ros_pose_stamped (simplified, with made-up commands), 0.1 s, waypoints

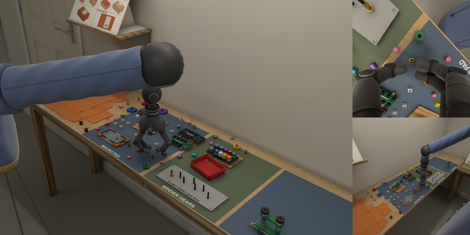R 672 -131 833, 0 0 -100, -85 53 0, 16, tips 0 -20 159, 15 19 160, -15 19 160. Base. Camera 225 -1320 1699, 37 79 -49, 91 -42 1
pose: {position: {x: 0.6722, y: -0.1312, z: 0.8326}, orientation: {x: 0.486, y: -0.874, z: 0.001, w: 0.002}}
gripper: {position: 0.0164}
thumb: {thumb_x: 0.0000, thumb_y: -0.0201, thumb_z: 0.1586}
index: {index_x: 0.0152, index_y: 0.0190, index_z: 0.1605}
middle: {middle_x: -0.0152, middle_y: 0.0186, middle_z: 0.1600}
base: {forward: 0.0000, left: 0.0000, turn_left: 0.000}

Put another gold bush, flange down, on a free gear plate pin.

pose: {position: {x: 0.6715, y: -0.1323, z: 0.8284}, orientation: {x: 0.489, y: -0.872, z: 0.000, w: 0.000}}
gripper: {position: 0.0160}
thumb: {thumb_x: 0.0000, thumb_y: -0.0193, thumb_z: 0.1587}
index: {index_x: 0.0152, index_y: 0.0181, index_z: 0.1603}
middle: {middle_x: -0.0152, middle_y: 0.0179, middle_z: 0.1600}
base: {forward: 0.0003, left: -0.0004, turn_left: 0.000}
